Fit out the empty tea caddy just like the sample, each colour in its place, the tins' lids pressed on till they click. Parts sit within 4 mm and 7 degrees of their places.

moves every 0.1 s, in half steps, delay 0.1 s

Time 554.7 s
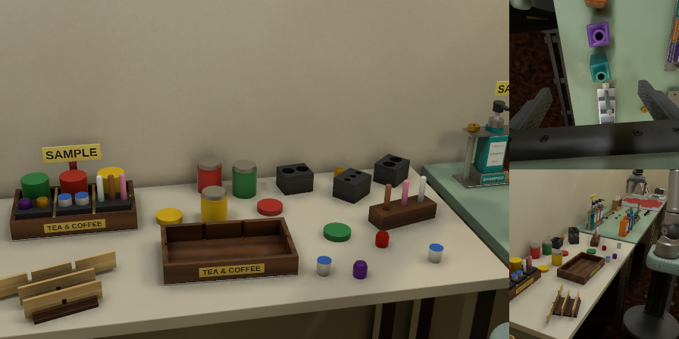C526 R682619567500600500478500598110e635558489

hold
R490498497
R476492496500498503460
R448498493498498504460
R420510490498498507460
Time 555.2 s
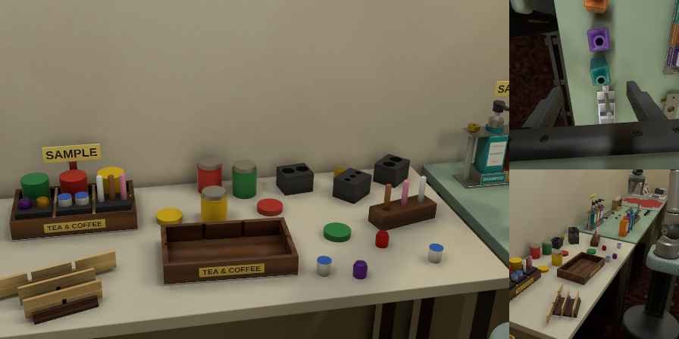C526 R678618566499600500477500597070e635558488

R402518486496498508460
R398522484496496508460
R395522487496496508483
R394520485496498508500
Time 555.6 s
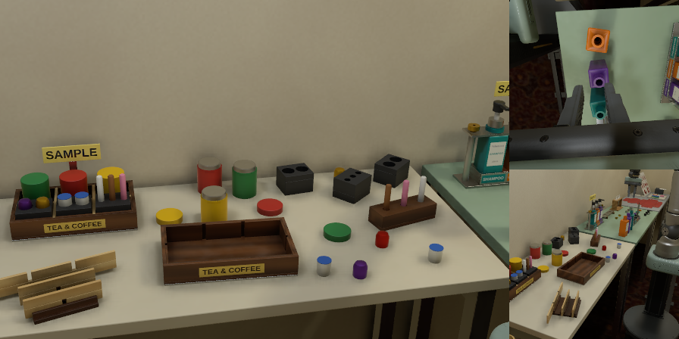C526 R656622563493600497475501597018e630557481

R394522485497498510500
R395522484497496510500
R395520484496496508500
R395520484496496508500
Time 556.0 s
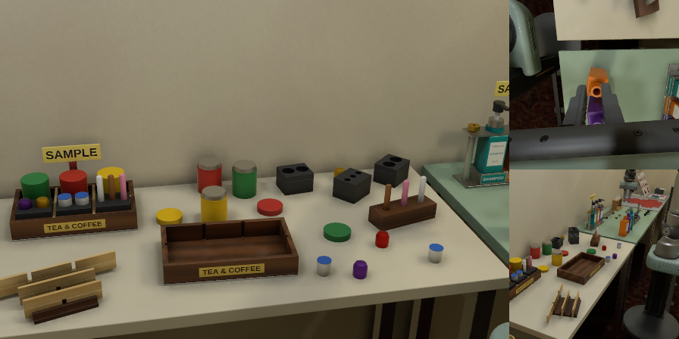C526 R633627560487599495472502596018e627557475

R395522484497496510500e487500490
R395522487497498510500
R395520487497498510500
R394520485497496510500
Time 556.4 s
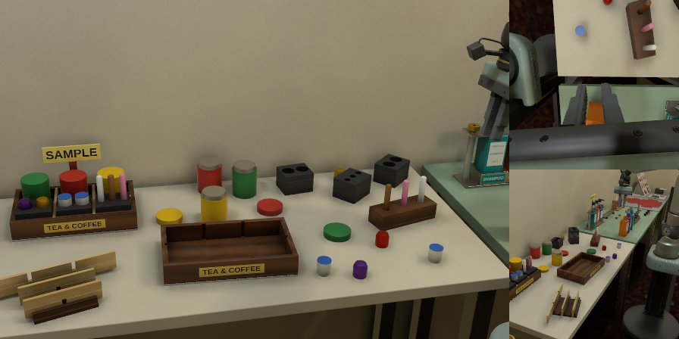C526 R609632557481598492470502595018e624557473

R395520484496496508500
R395522484496496508500
R395522484497498510500
R396522485497498510500
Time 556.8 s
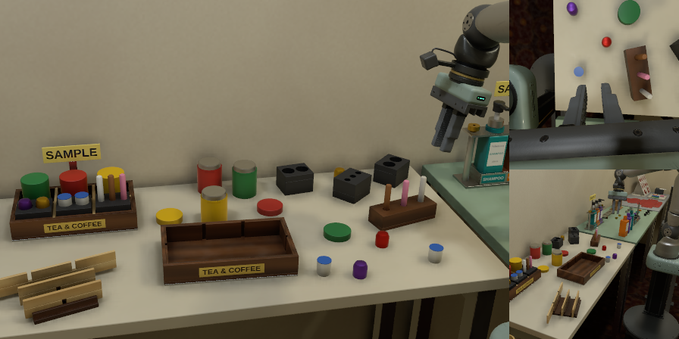C526 R585637553476596489467503594018e624557475

R396520485497496510500
R395520487496496508500
R395520484498498507500
R394522485497498510500
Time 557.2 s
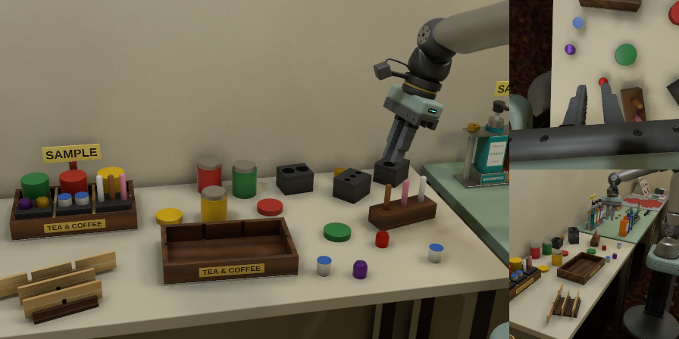C526 R562641550470594486465503594018e623557483

R395520484497496510500e488510556
R395520487497496510500
R396520488497498510500
R395522484497498510500
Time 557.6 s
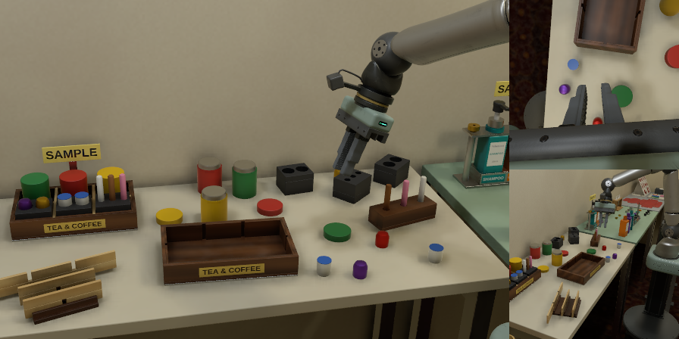C526 R538646546465592483462503593018e620559495

R395522484497496510500
R395520487499496508500
R395520487499498508500
R396520485496498508500
